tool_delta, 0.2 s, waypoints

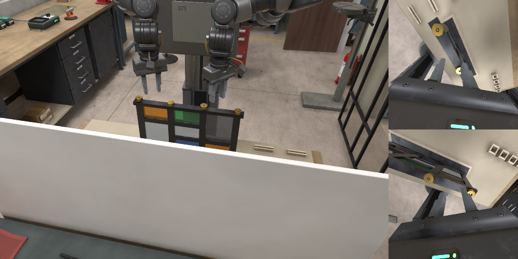R -148 533 918, 0 100 0, -92 0 -39, 38. L 88 532 869, 0 100 0, -79 0 -62, 38. Base. Camera 1722, 1 62 79, 100 -1 0

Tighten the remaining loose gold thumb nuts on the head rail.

R493510499500500441500 L490508500500500442500
